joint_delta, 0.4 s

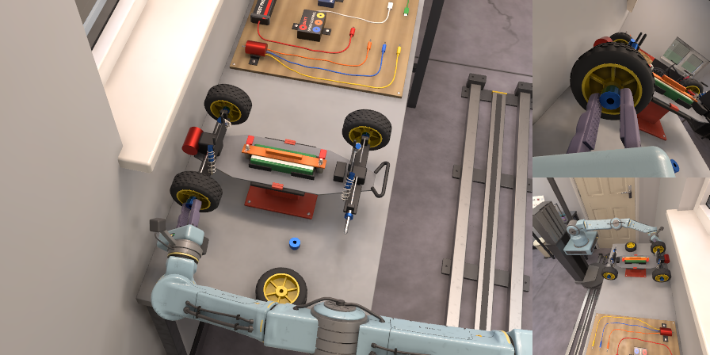R joints -8 86 -39 28 -86 93 -141, 799 -190 135, 8 -99 9, -74 0 68, 24. Torso joints 494. Base. Camera 473 459 1301, 14 -54 -83, -97 -23 -2

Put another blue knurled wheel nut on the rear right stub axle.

R519519499433533543861490 B500500500
